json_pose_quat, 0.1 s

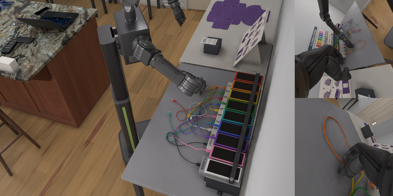R 413 -175 -1, 20 -6 -98, 29 96 0, 4, tips 15 27 91, 15 50 91, 5 37 62, -8 34 56, -18 33 50. L 400 181 316, 34 -6 -94, 18 98 0, 15, tips 14 -20 91, 14 -59 92, 6 -37 62, -8 -34 56, -17 -33 50. Base. Camera -87 -1458 1370, 8 70 -71, 97 -22 -11
{"right": {"position": [0.413, -0.175, -0.001], "rotation": [0.104, 0.148, 0.983, -0.014], "gripper": 0.004, "thumb": [0.015, 0.027, 0.091], "index": [0.015, 0.050, 0.091], "middle": [0.005, 0.037, 0.062], "ring": [-0.008, 0.034, 0.056], "little": [-0.018, 0.033, 0.050]}, "left": {"position": [0.400, 0.181, 0.316], "rotation": [0.176, 0.087, 0.980, -0.016], "gripper": 0.015, "thumb": [0.014, -0.020, 0.091], "index": [0.014, -0.059, 0.092], "middle": [0.006, -0.037, 0.062], "ring": [-0.008, -0.034, 0.056], "little": [-0.017, -0.033, 0.050]}, "base": [0.000, 0.000, 0.000]}

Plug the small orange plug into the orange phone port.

{"right": {"position": [0.413, -0.176, -0.003], "rotation": [0.103, 0.148, 0.983, -0.016], "gripper": 0.001, "thumb": [0.015, 0.029, 0.091], "index": [0.016, 0.045, 0.091], "middle": [0.005, 0.037, 0.061]}, "left": {"position": [0.401, 0.180, 0.316], "rotation": [0.175, 0.087, 0.981, -0.016], "index": [0.014, -0.059, 0.091], "ring": [-0.008, -0.034, 0.055], "little": [-0.018, -0.033, 0.050]}}
